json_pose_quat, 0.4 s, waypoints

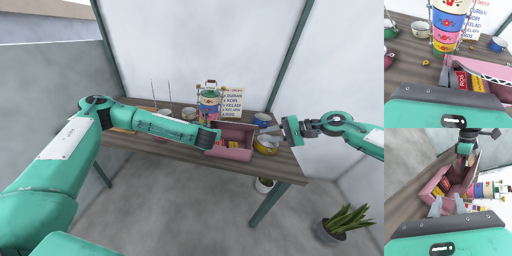R 624 -185 182, 20 81 -55, 32 47 82, 32. L 664 56 133, 86 1 -50, 2 -100 2, 2. Base. Camera 140 19 537, 78 19 -60, 23 -97 0
{"right": {"position": [0.624, -0.185, 0.182], "rotation": [0.009, 0.191, 0.858, 0.477], "gripper": 0.032}, "left": {"position": [0.664, 0.056, 0.133], "rotation": [0.002, 0.867, 0.015, 0.498], "gripper": 0.002}, "base": [0.000, 0.000, 0.000]}

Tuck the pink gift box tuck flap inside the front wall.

{"right": {"position": [0.633, -0.191, 0.201], "rotation": [-0.158, 0.231, 0.761, 0.585], "gripper": 0.033}, "left": {"position": [0.664, 0.056, 0.130], "rotation": [0.003, 0.871, 0.014, 0.491], "gripper": 0.000}}
